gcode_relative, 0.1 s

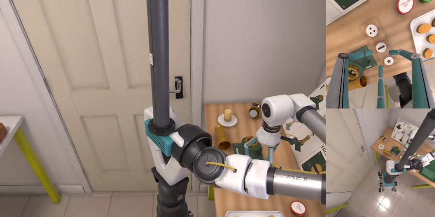R 311 -194 99, 0 2 -100, -100 5 0, 58, tips 0 -35 200, 31 18 199, -31 18 199. Base. Camera -338 -556 985, 40 65 -65, 81 -58 -7

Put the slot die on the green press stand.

G91 G1 X0.2 Y-0.9 Z-0.5 A0.0 B0.1 C0.3 S57.6
